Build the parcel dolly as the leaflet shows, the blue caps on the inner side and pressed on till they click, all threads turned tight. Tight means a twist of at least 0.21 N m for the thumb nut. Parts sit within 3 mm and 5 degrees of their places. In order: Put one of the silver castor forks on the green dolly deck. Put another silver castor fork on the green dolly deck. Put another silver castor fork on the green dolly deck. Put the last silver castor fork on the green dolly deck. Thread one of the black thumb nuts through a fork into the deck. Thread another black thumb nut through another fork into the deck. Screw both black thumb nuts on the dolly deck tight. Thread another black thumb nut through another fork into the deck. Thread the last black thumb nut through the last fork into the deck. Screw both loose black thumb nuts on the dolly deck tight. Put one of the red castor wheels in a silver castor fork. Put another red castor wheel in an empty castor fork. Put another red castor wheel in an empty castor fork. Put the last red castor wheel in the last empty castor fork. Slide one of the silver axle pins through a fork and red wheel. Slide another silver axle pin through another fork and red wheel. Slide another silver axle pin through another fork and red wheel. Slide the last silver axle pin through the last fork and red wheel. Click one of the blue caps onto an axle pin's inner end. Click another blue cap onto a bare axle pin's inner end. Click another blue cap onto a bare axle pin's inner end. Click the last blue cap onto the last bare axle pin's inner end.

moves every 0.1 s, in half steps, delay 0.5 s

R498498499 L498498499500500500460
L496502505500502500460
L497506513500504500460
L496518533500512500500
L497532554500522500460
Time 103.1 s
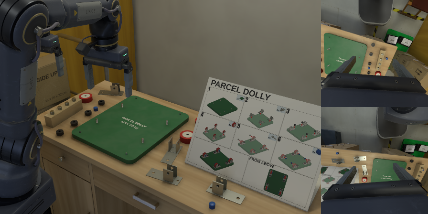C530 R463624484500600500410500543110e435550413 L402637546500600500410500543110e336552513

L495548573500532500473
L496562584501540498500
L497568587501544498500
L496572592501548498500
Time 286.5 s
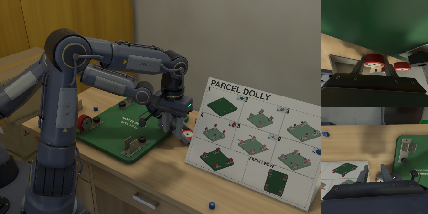C530 R507671502500600500415500553036e443586465 L523697535568572488518500598054e409631550

L441466555446452510500
L438472558443448513500e443478542
L440472559442448515500
L441474560442448515500
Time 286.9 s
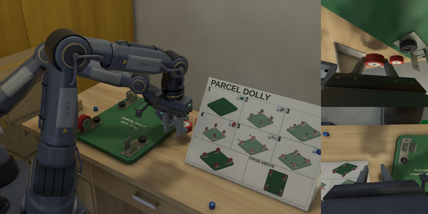C530 R507671502500600500415499553036e443586465 L519686539568572486505514599054e403624553

L442474559442450515500
L442476559443450516500
L444476560443450516500
L444478563444450519500
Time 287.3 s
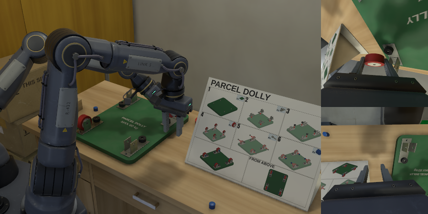C530 R507671502500600500415500553036e443586465 L507680551568572482469550581054e391619561

L443478565442450520500
L446480564442450520500
L446482567442448520500
L446486567444448522500
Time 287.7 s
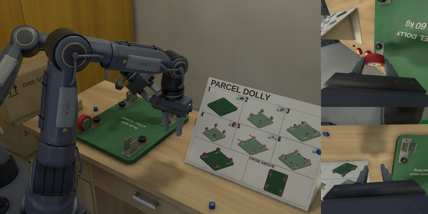C530 R507671502500600500415500553036e443586465 L495675564567571477439570538054e380615565

L446490567444448522500
L449496567444450522500
L453504565447454521500
L459514557455460521500
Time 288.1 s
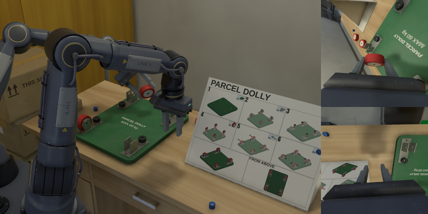C530 R507671502500600500415500553036e443586465 L484672577566570473425564484054e373614568

L468520546466470516500
L479520529478482511500
L488520518488490506500
L495514506
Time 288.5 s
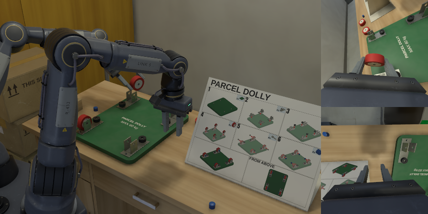C530 R507671502500600500415500553036e443586465 L474671591565569468431536437054e369615571

L497508500500498500500
hold
hold
R498498499
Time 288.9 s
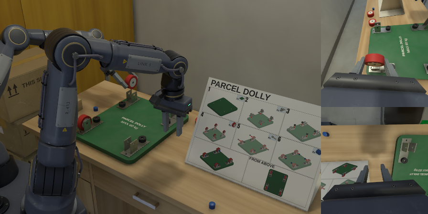C530 R507671502500600500415500553036e443586465 L469675599564568466440517422054e369618574

hold
hold
hold
hold
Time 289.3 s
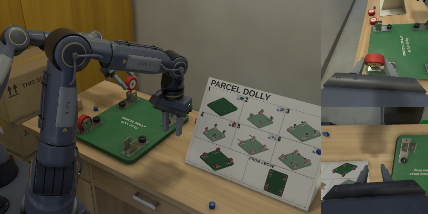C530 R507671502500600500415500553036e443586465 L469677599565568466441517421054e369618574

hold
L500498497
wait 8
L500502500
L500506500
L498510499
L498512499
L498510499
L498506499
L498502499
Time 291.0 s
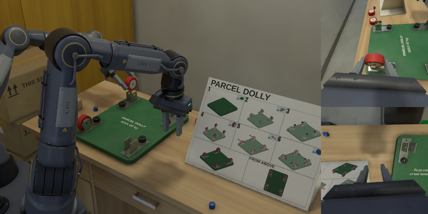C530 R507671502500600500415500553036e443586465 L469677599565569466441517421054e369619574

hold
hold
hold
L498500499
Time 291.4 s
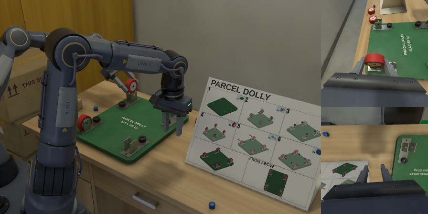C530 R507671502500600500415500553036e443586465 L469680599565568466441517421054e369620574

L498504499
L498512499
L498518499
L498524499
L498526499
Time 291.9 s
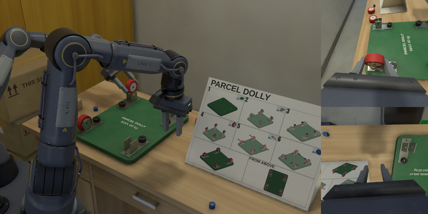C530 R507671502500600500415500553036e443586465 L469680599565569466441517421054e369620575

L498526499
L498520499
L500514497
L498508499
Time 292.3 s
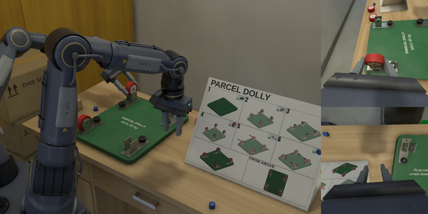C530 R507671502500600500415500553036e443586465 L469684599565568466441517421054e369621575

hold
L498500499
hold
hold
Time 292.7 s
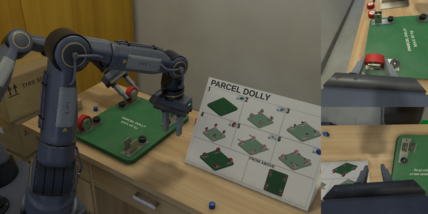C530 R507671502500600500415500553036e443586465 L469689599565568466441517421054e370623577

L498498499500502500512
hold
hold
hold
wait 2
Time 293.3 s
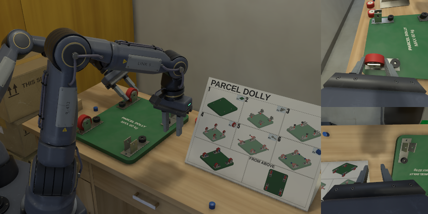C530 R507671502500600500415500553036e443586465 L469689599565569466441517421054e370623577

hold
R497494507501502498540 L498492499
R494488521503502497500 L498482499
R492486548508502493500 L498466499
